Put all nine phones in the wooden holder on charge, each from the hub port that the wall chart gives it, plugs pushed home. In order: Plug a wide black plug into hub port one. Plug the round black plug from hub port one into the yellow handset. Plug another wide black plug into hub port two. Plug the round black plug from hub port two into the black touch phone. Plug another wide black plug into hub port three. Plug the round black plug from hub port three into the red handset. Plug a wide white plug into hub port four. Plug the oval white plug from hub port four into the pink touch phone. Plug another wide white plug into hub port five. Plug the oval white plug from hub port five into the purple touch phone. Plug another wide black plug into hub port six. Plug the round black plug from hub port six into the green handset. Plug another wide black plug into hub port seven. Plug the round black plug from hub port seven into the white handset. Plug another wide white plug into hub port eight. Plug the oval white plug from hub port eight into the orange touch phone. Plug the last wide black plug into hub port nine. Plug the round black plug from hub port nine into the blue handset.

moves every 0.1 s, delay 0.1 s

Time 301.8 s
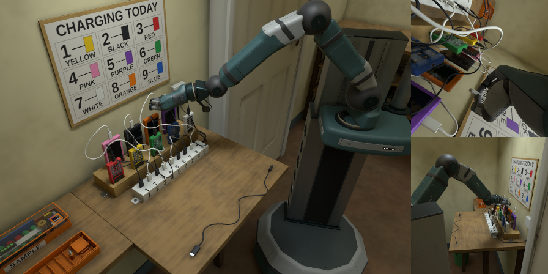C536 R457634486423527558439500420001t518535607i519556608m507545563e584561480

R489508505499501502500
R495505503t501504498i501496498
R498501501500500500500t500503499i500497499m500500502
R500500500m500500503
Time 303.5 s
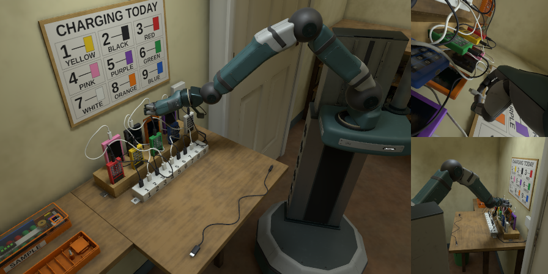C536 R454640486423528558439496421000t518535607i519556609m507544568e579566480

Rt501510495m500500497
Rm500500497
Rm500501498
hold
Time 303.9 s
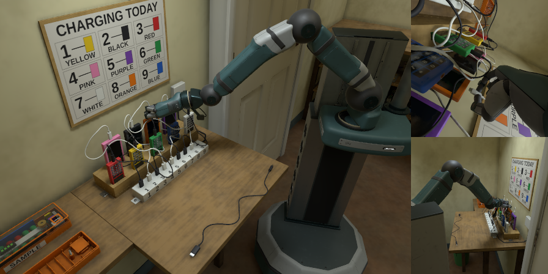C536 R454641485423528558439496421000t518535607i522556609m507544564e578567480

R500500500500500501500
R501500500501500506500
R501500501502500511500
R500500501502500513500
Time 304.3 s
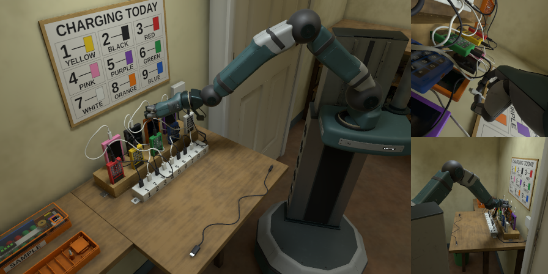C536 R454641485423527558439495421000t518535607i522556609m507545563e578567480

R501501500502500514500t501511494i499489493
R501500500502500514500i499490494
R501501500502500514500i499489493
R500500501501500509500i499490494m500500499
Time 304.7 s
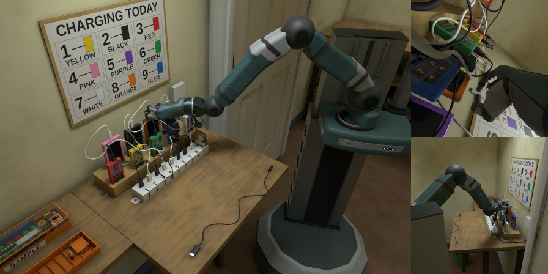C536 R454640486419509558441485420000t518535607i522556609m507545563e574572480

Rt502512493i500488492
R500500500t501512494i500489493
Rt501510495i501490494
hold
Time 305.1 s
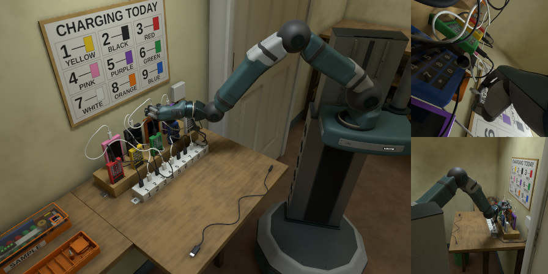C536 R454640486419502558443481420000t518535607i519556609m507545562e572574480

hold
hold
R500500500502500496500
R500501500503500492500
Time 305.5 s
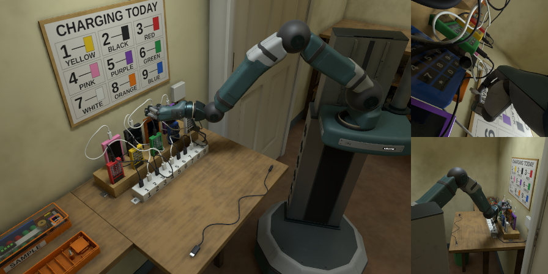C536 R454640486419502558443481420000t517535607i518556609m507545562e572575480

R500501500503500491500t501511494i502489493
R500501500503500491500t501510495i502490494
R500501500502500494500
R500500500
